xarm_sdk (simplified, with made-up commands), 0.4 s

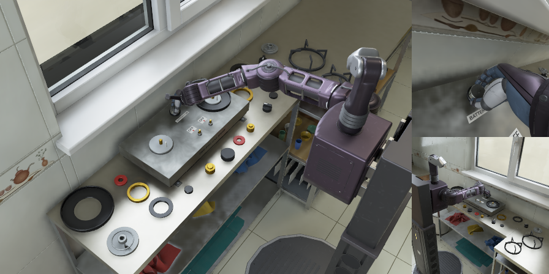R 687 -15 85, 27 22 -94, 64 -77 1, 28, tips 12 17 104, 20 58 105, 6 59 105, -8 36 47, -18 35 42. Base. Camera -133 854 1232, 41 -53 -74, -79 -61 0
arm.set_servo_cartesian([687.1, -15.3, 84.8, 179.5, -20.3, 39.9])
arm.set_gripper_position(297)
arm.move_thumb(11.7, 17.5, 104.3)
arm.move_index(20.4, 57.8, 104.9)
arm.move_middle(5.5, 58.6, 104.5)
arm.move_ring(-8.1, 36.0, 47.0)
arm.move_little(-18.4, 35.0, 42.5)
base.move(0.0, 0.0, 0.0)

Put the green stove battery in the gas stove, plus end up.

arm.set_servo_cartesian([683.8, -29.5, 114.1, 179.6, -20.3, 39.9])
arm.set_gripper_position(489)
arm.move_thumb(12.1, 9.7, 104.3)
arm.move_index(20.4, 68.0, 105.0)
arm.move_middle(5.5, 68.6, 104.5)
arm.move_ring(-8.1, 33.5, 51.0)
arm.move_little(-18.4, 33.5, 46.0)
base.move(0.1, 0.0, 0.0)
